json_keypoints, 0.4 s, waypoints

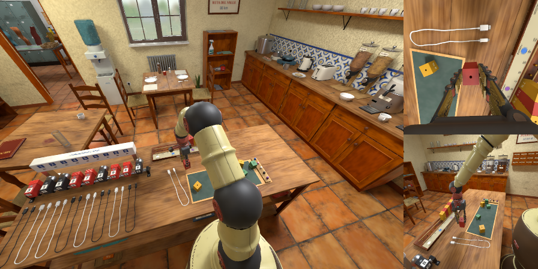R 588 -144 121, -2 -1 -100, 98 -18 -2, 39. Base. Camera 44 140 947, 58 -45 -68, -61 -79 0
{"arm": {"points": [590.4, -143.4, 240.7, 558.9, -139.0, 121.2, 617.1, -149.4, 120.1]}, "base": [0.0, 0.0, 0.000]}

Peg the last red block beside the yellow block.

{"arm": {"points": [712.9, -157.2, 243.3, 688.1, -149.4, 123.5, 735.6, -164.3, 123.1]}, "base": [0.1, 0.1, 0.000]}
